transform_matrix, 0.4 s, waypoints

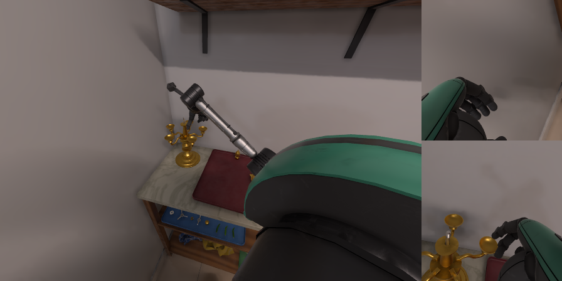R 542 -444 290, 35 2 -94, 27 -96 7, 72, tips 16 -2 123, 20 100 125, 5 68 119, -10 40 66, -22 39 59. L 268 230 -13, -3 4 -100, -100 5 3, 39, tips 15 -20 124, 21 -74 125, 4 -74 126, -12 -75 122, -28 -76 109. Base. Head -46 34. Camera 71 -63 604, 57 -59 -57, -72 -70 1
right matrix: 0.898 0.266 0.349 0.542 0.275 -0.961 0.024 -0.444 0.342 0.074 -0.937 0.290; gripper: 0.072; thumb: 0.016 -0.002 0.123; index: 0.020 0.100 0.125; middle: 0.005 0.068 0.119; ring: -0.010 0.040 0.066; little: -0.022 0.039 0.059
left matrix: -0.046 -0.998 -0.033 0.268 -0.998 0.045 0.043 0.230 -0.042 0.035 -0.999 -0.013; gripper: 0.039; thumb: 0.015 -0.020 0.124; index: 0.021 -0.074 0.125; middle: 0.004 -0.074 0.126; ring: -0.012 -0.075 0.122; little: -0.028 -0.076 0.109
base: 0.000 0.000 0.000
head: -0.799 0.595

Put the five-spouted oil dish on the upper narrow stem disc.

right matrix: 0.898 0.266 0.349 0.542 0.275 -0.961 0.024 -0.444 0.342 0.074 -0.937 0.289; gripper: 0.096; thumb: 0.016 -0.013 0.123; index: 0.023 0.105 0.124; middle: 0.006 0.107 0.126
left matrix: -0.047 -0.998 -0.033 0.268 -0.998 0.045 0.043 0.230 -0.042 0.034 -0.999 -0.013; thumb: 0.015 -0.019 0.124; middle: 0.004 -0.074 0.125; little: -0.027 -0.077 0.109
